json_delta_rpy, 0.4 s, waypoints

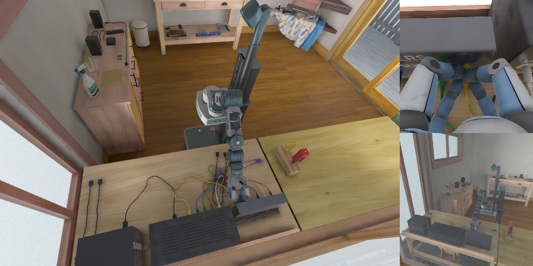R 115 777 81, 2 72 -70, 69 -51 -51, 13, tips 0 -14 153, 8 0 150, 0 18 155, -19 0 155. Base. Camera 440 967 1083, -18 -54 -82, -97 22 7

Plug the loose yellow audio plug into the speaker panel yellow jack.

{"arm": {"position": {"x": -0.7, "y": 6.6, "z": 0.0}, "rotation": {"roll": 0.3, "pitch": 0.0, "yaw": 0.0}, "grip": 0.00, "thumb": {"thumb_x": 0.0, "thumb_y": 7.8, "thumb_z": -5.4}, "index": {"index_x": -12.5, "index_y": 0.0, "index_z": -9.3}, "middle": {"middle_x": 0.0, "middle_y": -23.7, "middle_z": -14.8}, "ring": {"ring_x": 23.7, "ring_y": 0.0, "ring_z": -14.9}}}
